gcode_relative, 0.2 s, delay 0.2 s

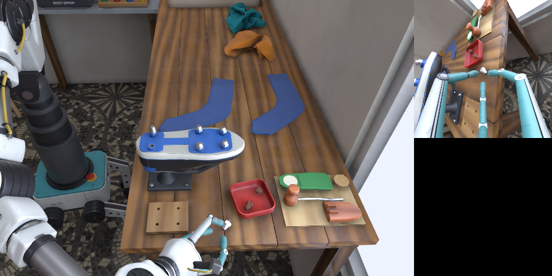R 493 -642 39, 60 58 -55, -39 -38 -84, 27, tips 0 -20 200, 17 10 200, -17 10 200. Base. Camera 384 -1011 710, 16 70 -70, 98 -21 1

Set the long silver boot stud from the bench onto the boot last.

G91 G1 X10.9 Y10.4 Z-8.8 A0.0 B0.0 C0.0 S27.0
